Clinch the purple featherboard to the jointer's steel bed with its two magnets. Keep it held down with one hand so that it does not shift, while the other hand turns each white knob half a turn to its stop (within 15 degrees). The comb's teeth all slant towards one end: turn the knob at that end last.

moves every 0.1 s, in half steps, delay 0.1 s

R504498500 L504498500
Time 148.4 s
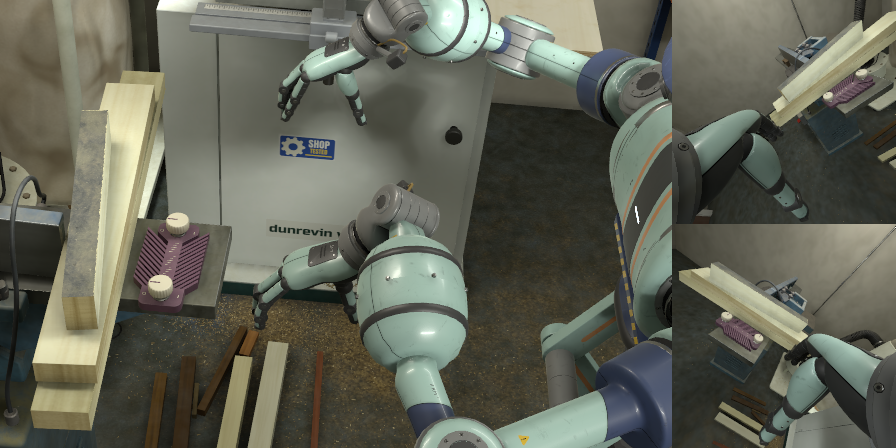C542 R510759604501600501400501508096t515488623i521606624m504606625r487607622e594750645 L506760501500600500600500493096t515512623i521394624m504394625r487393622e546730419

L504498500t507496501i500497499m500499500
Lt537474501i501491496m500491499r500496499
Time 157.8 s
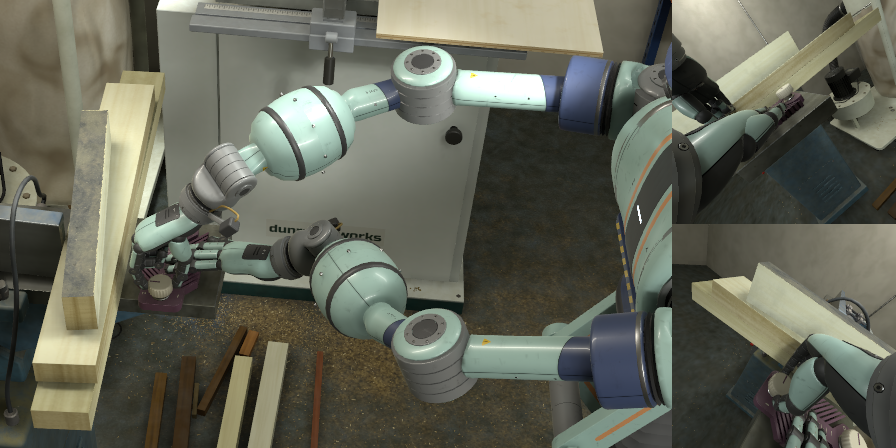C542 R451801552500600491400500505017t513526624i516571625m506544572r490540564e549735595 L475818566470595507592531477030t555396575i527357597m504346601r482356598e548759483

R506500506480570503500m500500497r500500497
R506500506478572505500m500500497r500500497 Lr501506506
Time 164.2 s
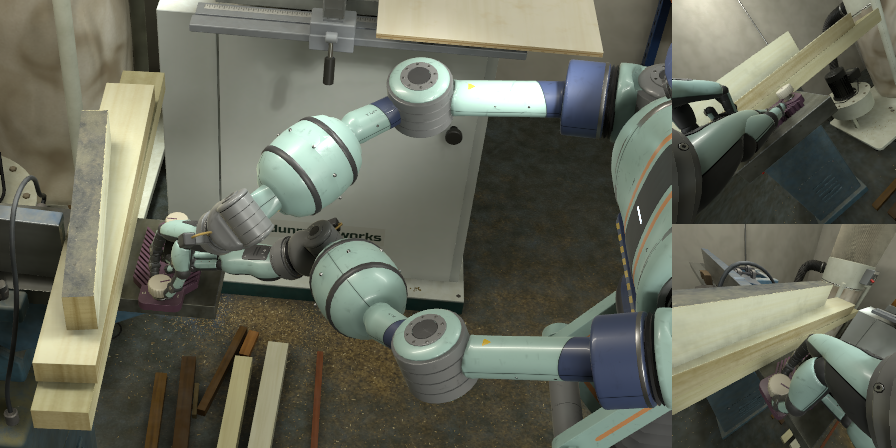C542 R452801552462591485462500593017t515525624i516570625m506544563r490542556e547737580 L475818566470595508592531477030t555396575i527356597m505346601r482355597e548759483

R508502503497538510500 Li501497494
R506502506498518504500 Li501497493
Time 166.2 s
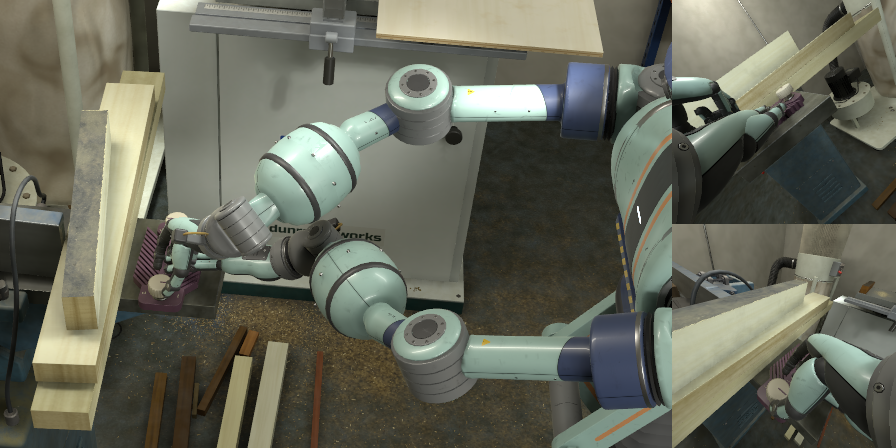C542 R452797553464592485460499592031t515515624i515578625m506543568r490541560e547732587 L475818566470595507592531477030t555396575i527356596m504346601r482355597e548759483

R500468554511434483500m500500504r500500504
R503478578513434485500t500501500m500500503r500500503 Lm501527521
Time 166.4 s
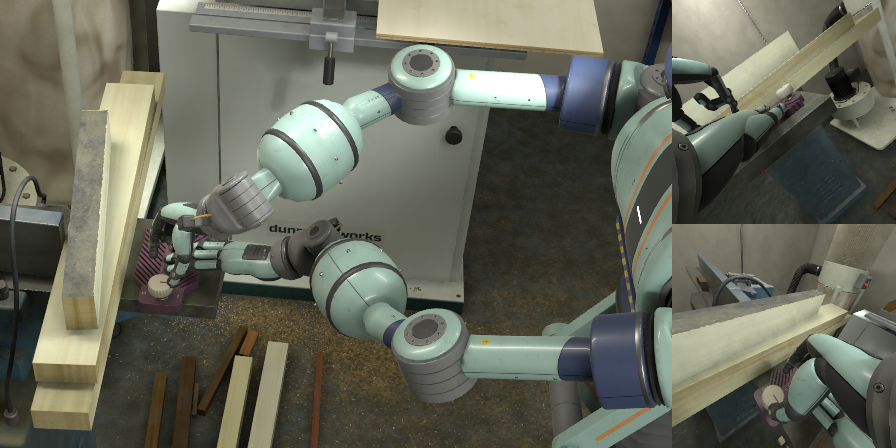C542 R452792556475595481439500580032t515514624i515579625m506543572r490540563e549728596 L475818566470595507592531477030t555396575i527356597m504346601r482355598e548759483

R506490598515434487500
R507496602517436489500r500500501 Lr500502502
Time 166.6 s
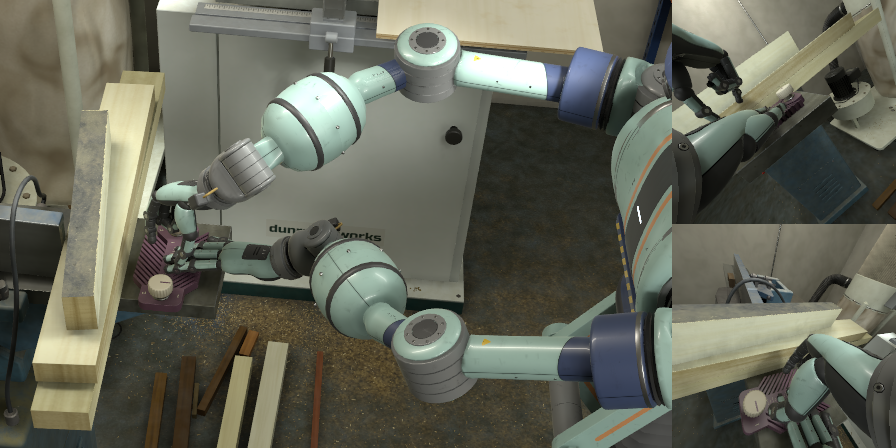C542 R453791566485597481422500562032t515514624i515579625m506543574r490540565e553727606 L475818566470595507592531477030t555396575i527357597m504347602r482355598e548759483

R508504592519438491500 Lm500526521
R507510578520438493500
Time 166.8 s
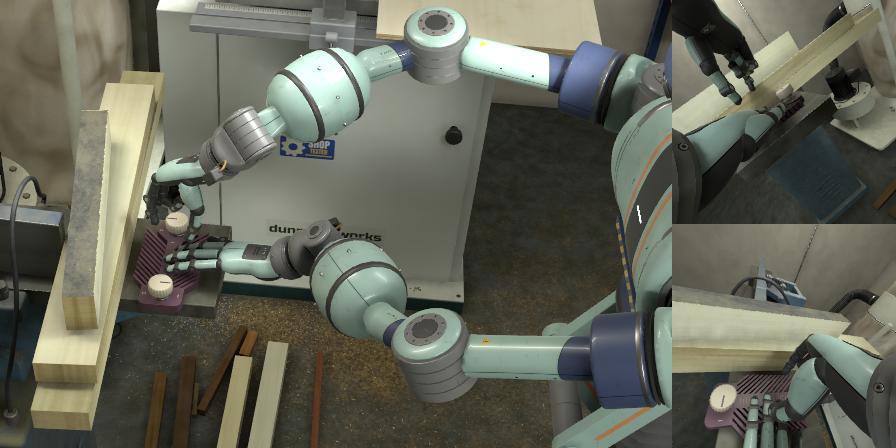C542 R454791577493599485409499542032t515514624i515579625m506543574r490540566e556726613 L475818566470595507592531477030t555396575i527357597m504347602r482355598e548759483

R505520552518442495500
R504528534516448497500 Li500501501
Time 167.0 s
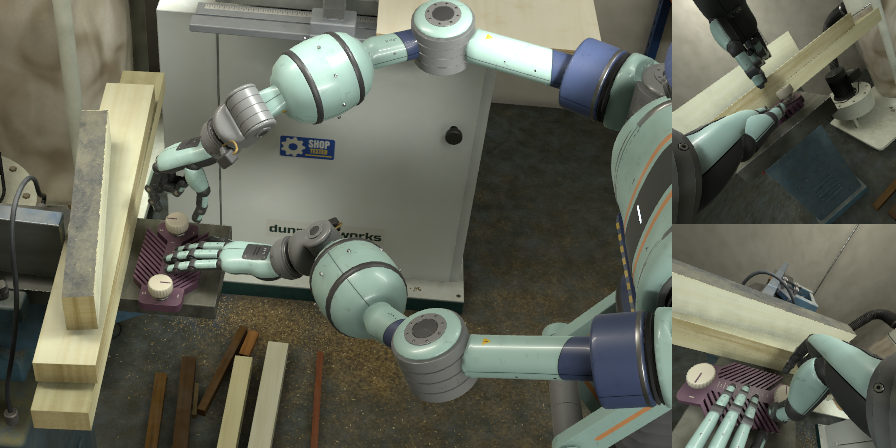C542 R455792585498600491402500520032t515514624i515579625m506543574r490540566e558728616 L475818566470595507592531477030t555396575i527356597m504346602r482355598e548759483

R505532516514460499500
R504534504510470499500
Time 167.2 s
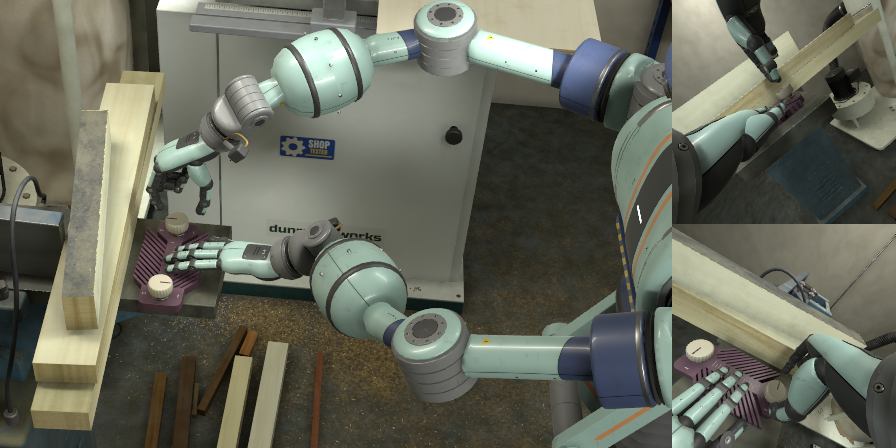C542 R455795588500600496400500502032t515514624i515579625m506543574r490540566e558730617 L475818566470595507592531477030t555396575i527356597m504346601r482355597e548759483

R504530496506480500500 Li500502502m501526522
R504524498504490500500 Lr501502502
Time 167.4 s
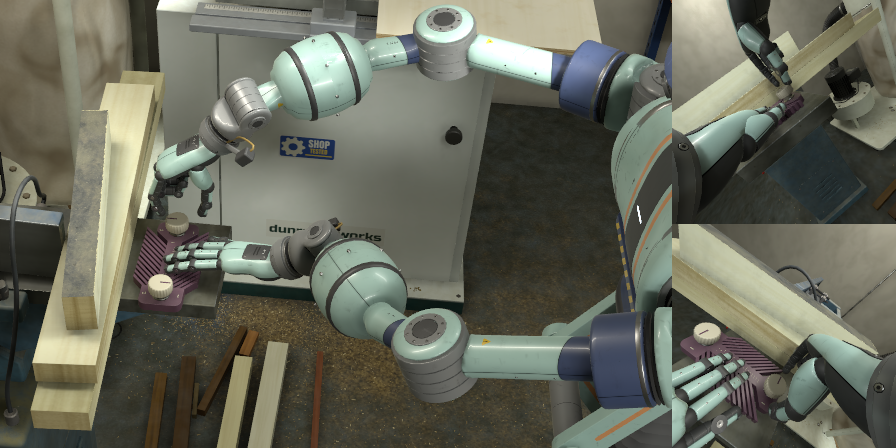C542 R455799588500600499400500492032t515514624i515579625m506543574r490540566e558732616 L475818566470595507592531477030t555396575i527356597m504346601r482355597e548759483

R504512500
Lm501525521
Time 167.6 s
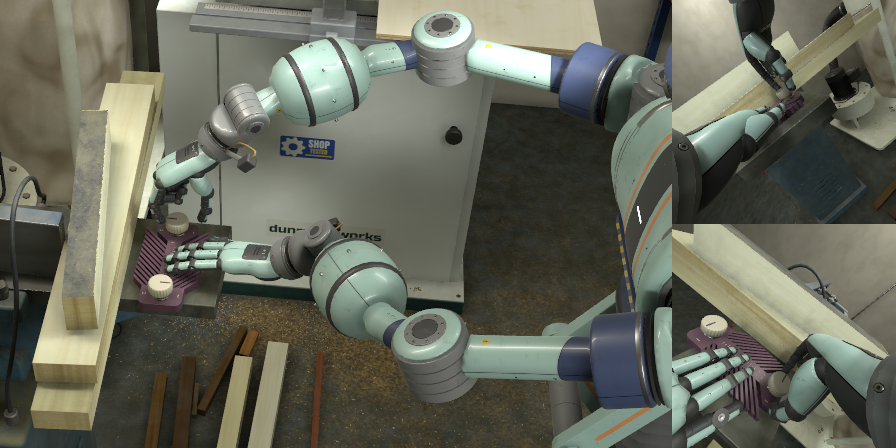C542 R455801588500600500401500489032t515514624i515579625m506543574r490540566e558733615 L475818566470595507592531477030t555396575i527357597m504346602r482355597e548759483

Lm501525520
hold
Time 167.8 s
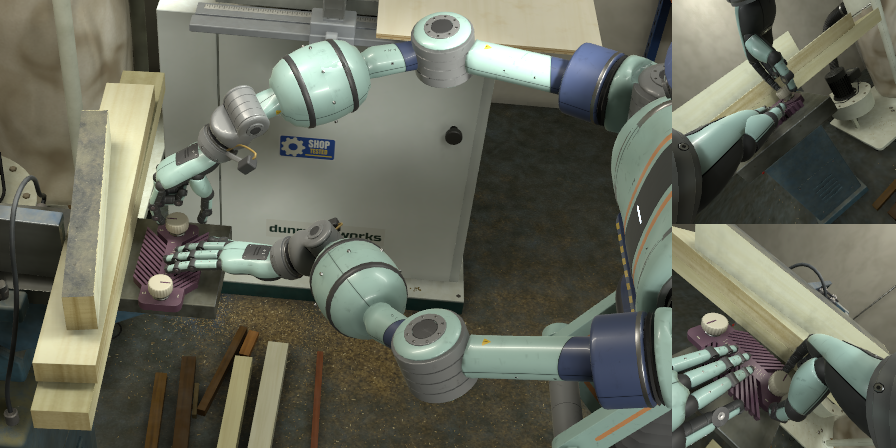C542 R455801588500600500401500490032t515514624i515579625m506543574r490540566e558733615 L475818566470595507592531477030t555396575i527356597m504346602r482355597e548759483

Rt500501500i499499500
R498504500t500505500i499495500 Lm501526521
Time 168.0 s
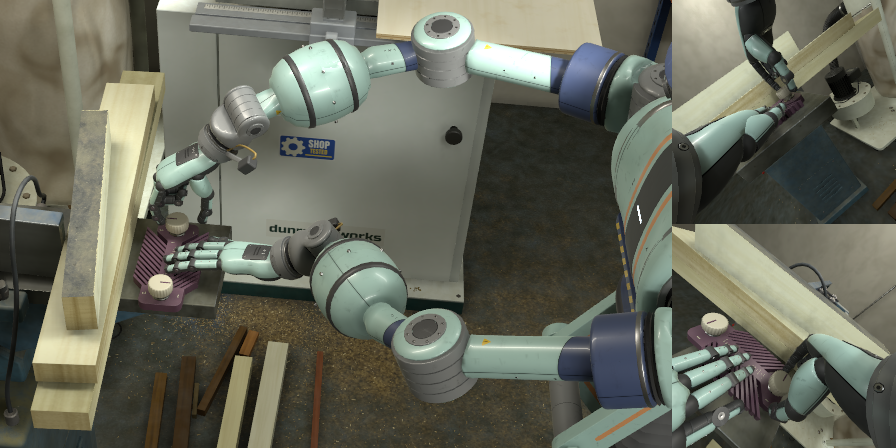C542 R455801588500600500401500490032t515514624i515579625m506543574r490540566e558733615 L475818566470595507592531477030t555396575i527356597m504346602r483355597e548759483

R492508503i500495500 Lr500502503
Rt500505500i500495500
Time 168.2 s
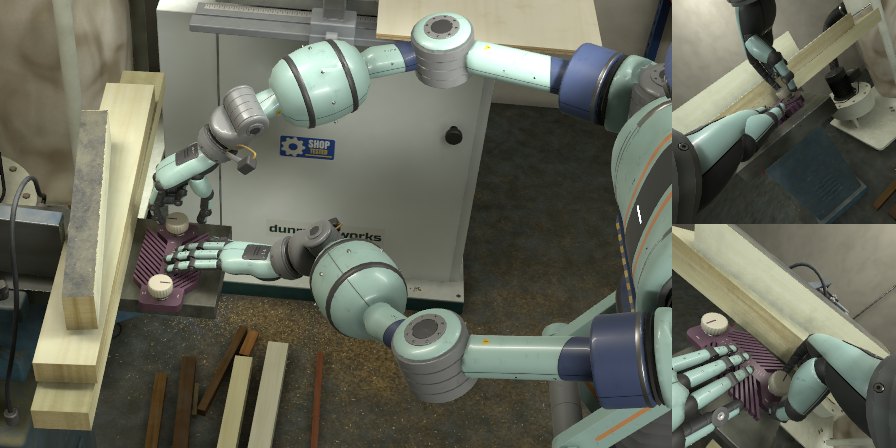C542 R454802588500600500401500490028t515517624i515576625m506543574r490540566e557734614 L475818566470595507592531477030t555396575i527357597m504346602r483355597e548759483

R502502500t500504500i500495500
Rt500503500 Lm501527521r500501501
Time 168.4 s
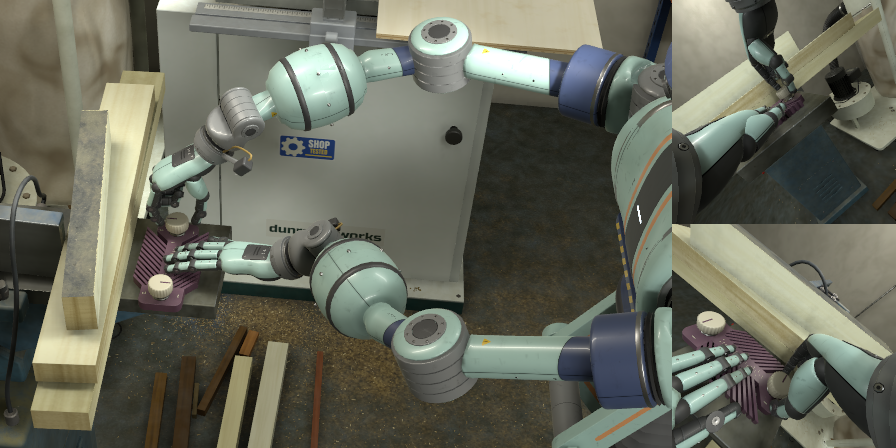C542 R454802588501600500401501490024t515519624i515574625m506543574r490540566e557734613 L475818566470595508592531477030t555396575i527357597m504346602r482355598e548759483

Rt500503500i500496500
Rt500503500i501500500 Lm501526521
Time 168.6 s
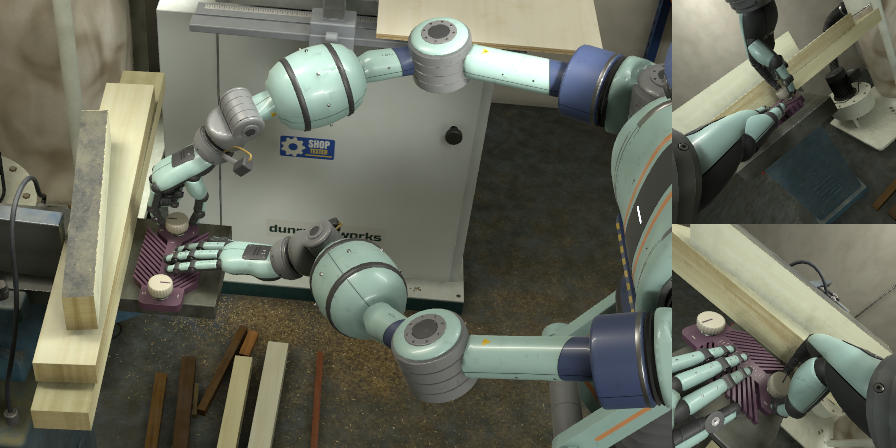C542 R453802588500600500401500490021t515521624i515572625m506543574r490540566e557734613 L475818566470595507592531477030t555396575i527357597m504346602r482355597e548759483

Rt500504500i500501500 Lr500502502
Rt500501500
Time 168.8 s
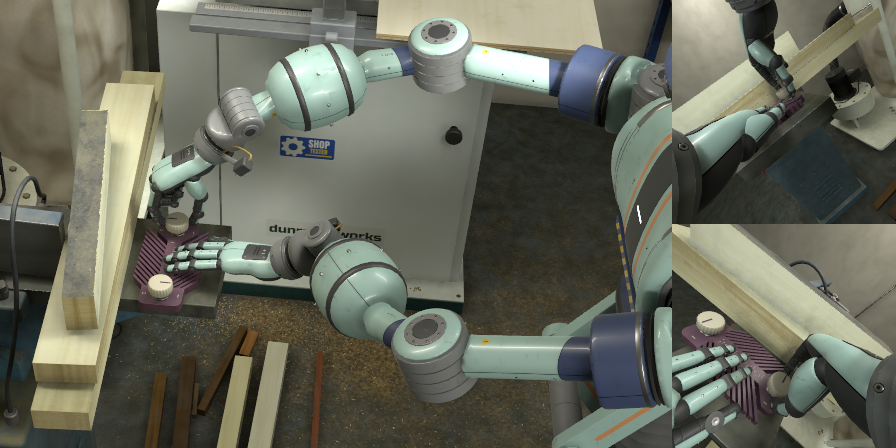C542 R453802588500600500401500490020t515522624i515572625m506543574r490540566e557734613 L475818566470595507592531477030t555396575i527357597m504346602r482355597e548759483

R504500500500502500500t500505499i500493499m500500499
R504500500496518500500t501512497i502485497m500500497r500500497 Lr500502502
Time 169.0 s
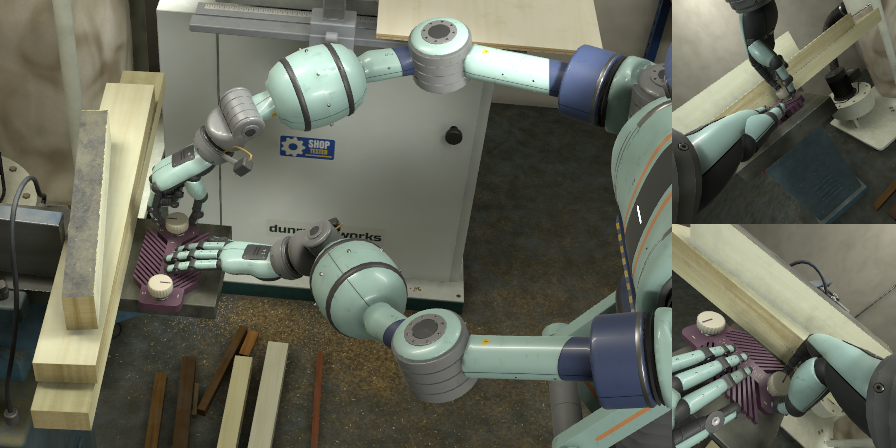C542 R454802588501600500401501490020t515523624i515573625m506543574r490540566e557734613 L475818566470595507592531477030t555396575i527357597m505346602r482355597e548759483

R504500502492536501500t501518495i502480495
R504500502488552501500i502482495m500500497r500500497e490512473
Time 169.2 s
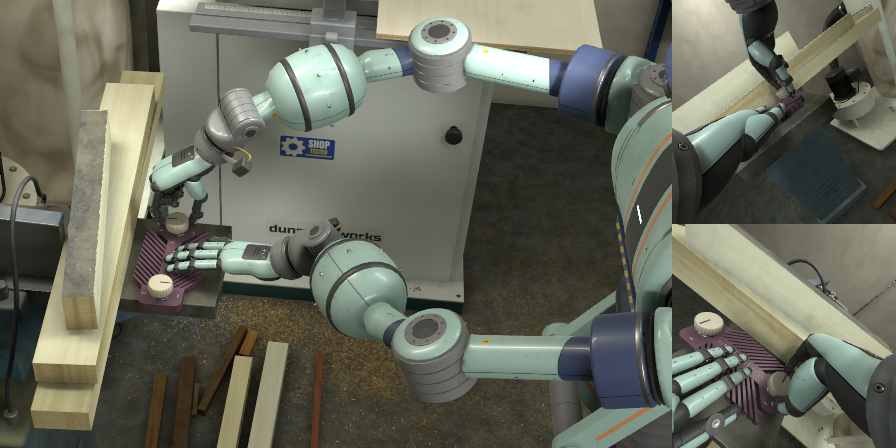C542 R453802588500600498400500499017t514524624i515570625m506543572r490540564e557733614 L475818566470595507592531477030t555396575i527357597m504346602r482355597e548759483

R504500502486562503500t503512497i501487497m500500497r500500497
R506500502484570503500t505508499i501493499m500500497 Lm500526520
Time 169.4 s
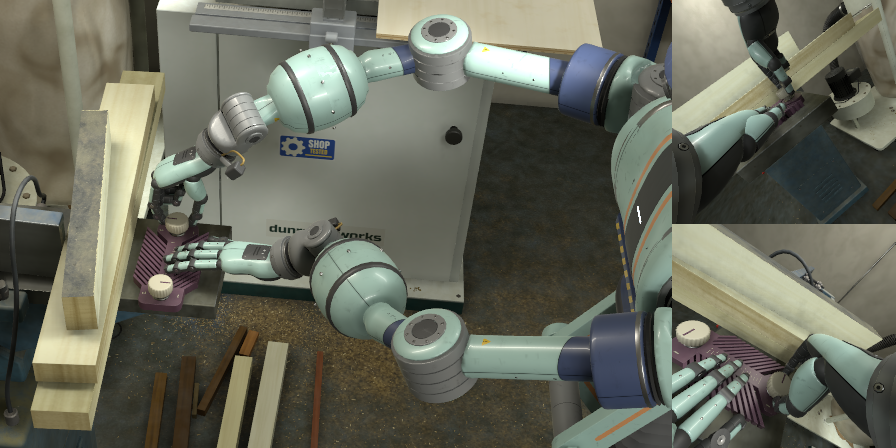C542 R453802588499600493402500520017t512524624i515569625m506543571r490540563e557733613 L475818566470595507592531477030t555396575i527357597m505346602r482355597e548759483

R506500502484576507500m500500497r500500497
R504502502485578509500t504509499m500500497r500501497
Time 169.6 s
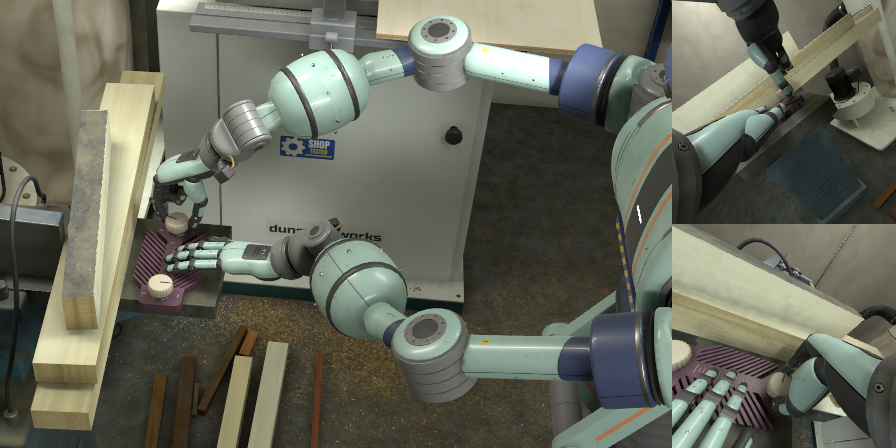C542 R454802589494599489411500545018t514523624i515569625m506543569r490540561e556733612 L475818566470595507592531477030t555396575i527357597m504346602r482355597e548759483

R504502500485584513500t504512498i501491498m500500497
R506502498485590515500t504515497i501490498m500500497r500501498 Li500502503
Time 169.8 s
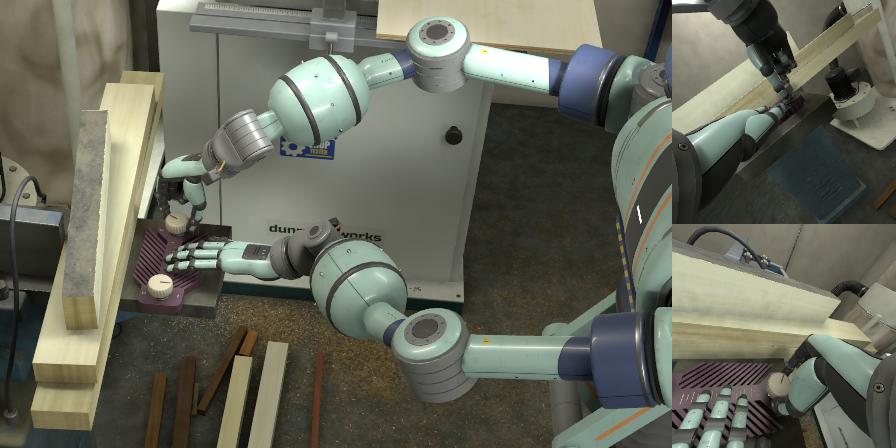C542 R454802589486598486428500569018t513522624i516568625m506543567r490541559e555733609 L475818566470595507592531477030t555396575i527357597m504347601r482355597e548759483

R506502496489592517500t505518496i501489497r500501498 Lm501526521
R506502496491590519500t506520495i501487496m500501498
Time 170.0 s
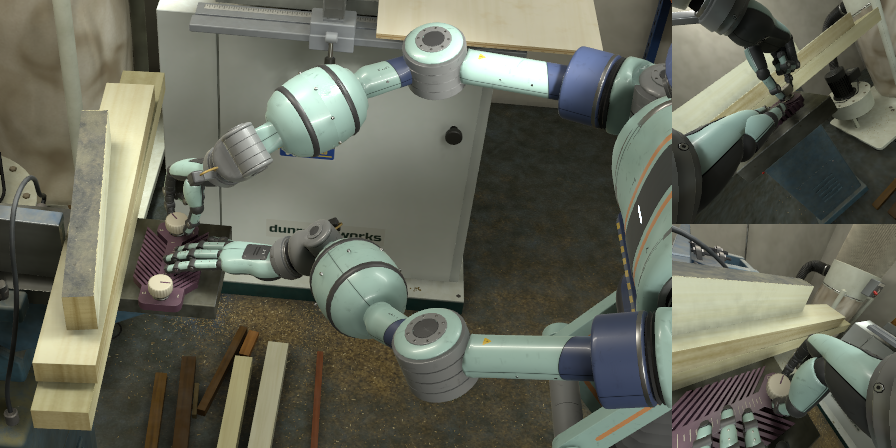C542 R454802589476596488455500589018t512522624i515568625m506543565r490541558e552735603 L475818566470595507592531477030t555396575i527356597m504346601r482355597e548759484

R504502498495570516500t507522495i502486496r500501499 Li500501501
R504502500499546510500t508521495m500501499r500501499 Li500501502
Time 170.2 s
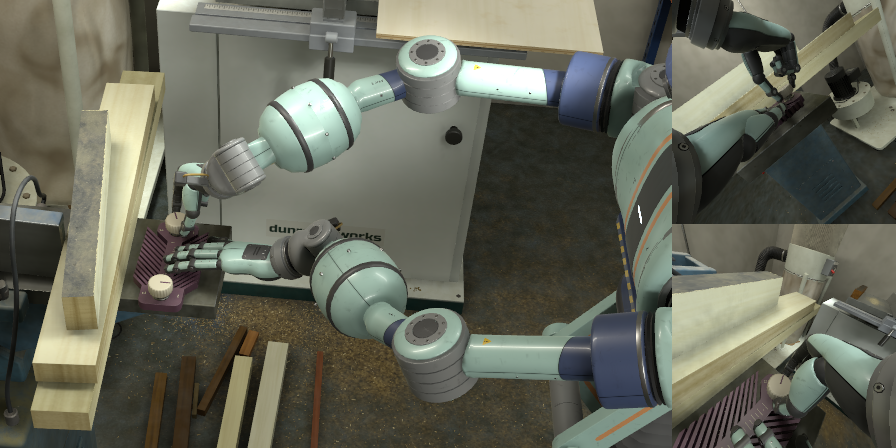C542 R454802588466594495485500599018t512523624i515568625m506544564r490542557e550736597 L475818566470595507592531477030t555396575i527356597m505346601r482355597e548759484

R502502502500524504500t508519495m500501499 Li500501501
hold
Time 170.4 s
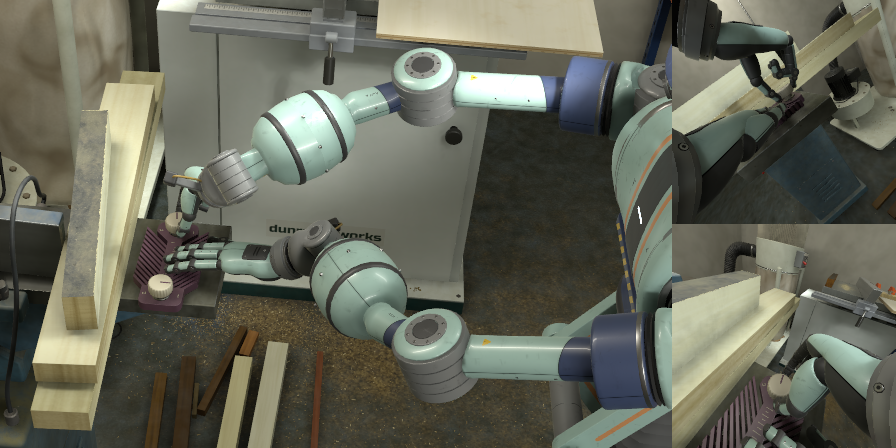C542 R455802588463593500499500600018t512523624i515568625m506545563r490543556e549737593 L475818566470595507592531477030t555396575i527356597m505346601r482355597e548759484

Li500502502
Li499503502
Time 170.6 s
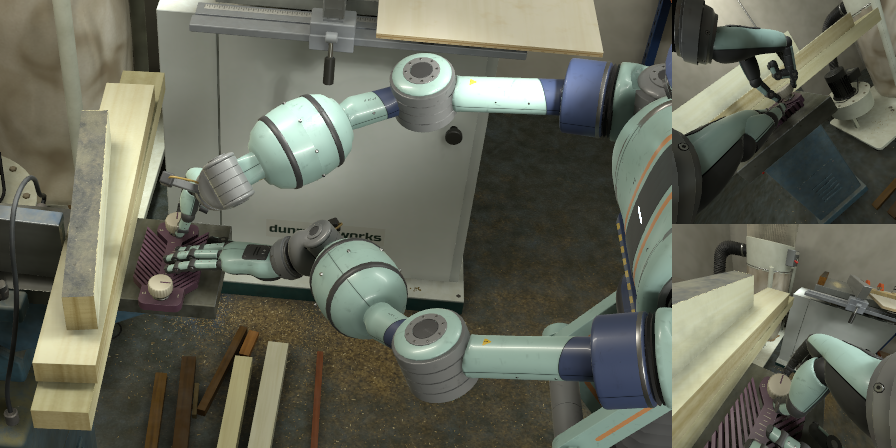C542 R455802588463593500501500600018t512523624i515568625m506545563r490543556e549737593 L475818566470595507592531477030t555396575i527357597m505346602r482355597e548759483

R504502502t509519496
Li500501500m500526521
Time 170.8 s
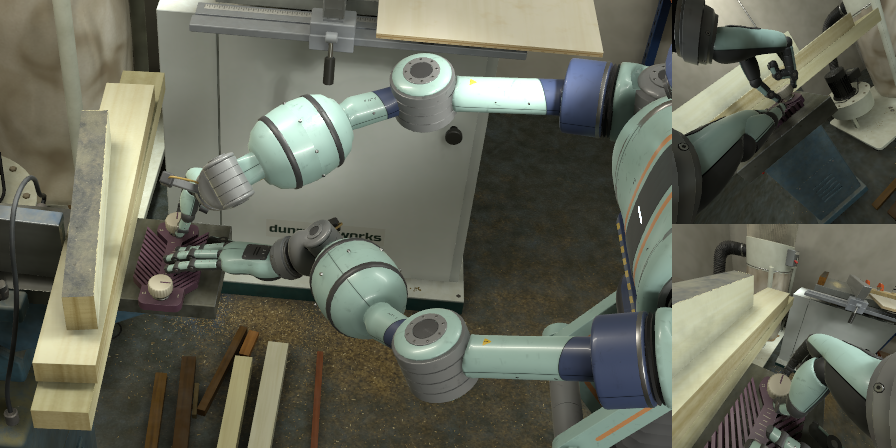C542 R455802588463593501501500600018t512523624i515568625m506545563r490543556e549737593 L475818566470595507592531477029t555396575i527357598m504347602r482355597e548759483

Rt508520495 Li500501500
Li500501500
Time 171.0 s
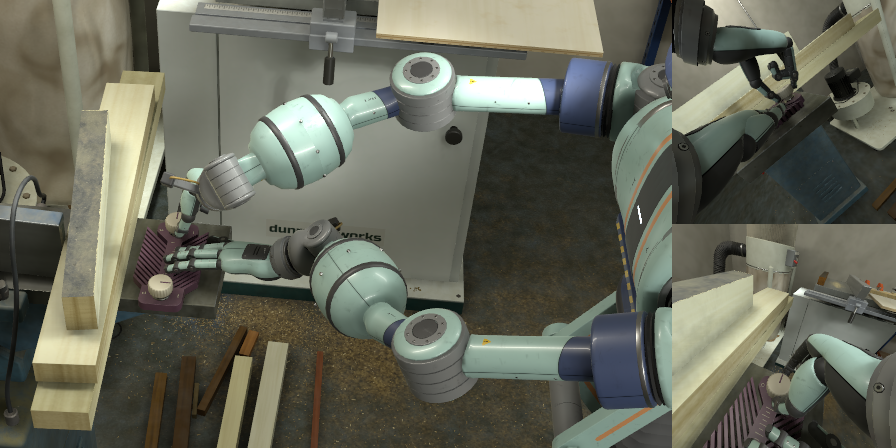C542 R455802588463593501501500600018t514523624i515568625m506545563r490543556e549737593 L475818566470595508592531477029t555396575i527357598m504347602r482355598e548759483

R504500502 Li500501499
Li500500498m501525521
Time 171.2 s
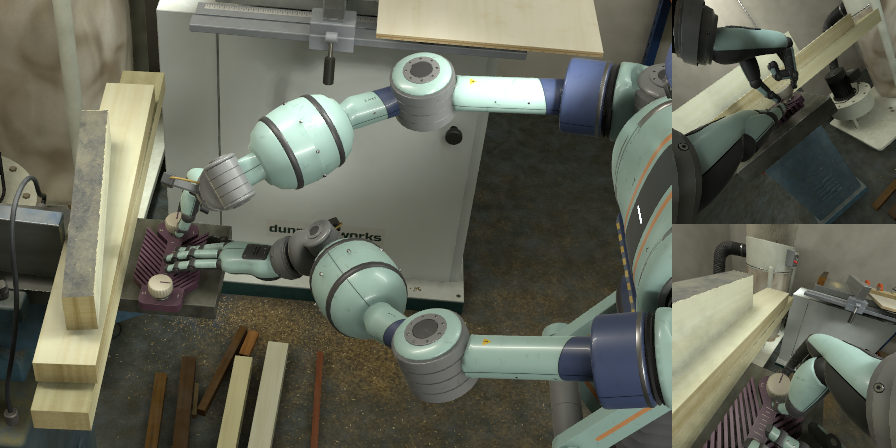C542 R455802588463593501501499600018t514523624i515568625m506545563r490543556e549737593 L475818566470595508592531477029t555396575i527357598m504347602r482355598e548759483

Li500499497
Li501498496
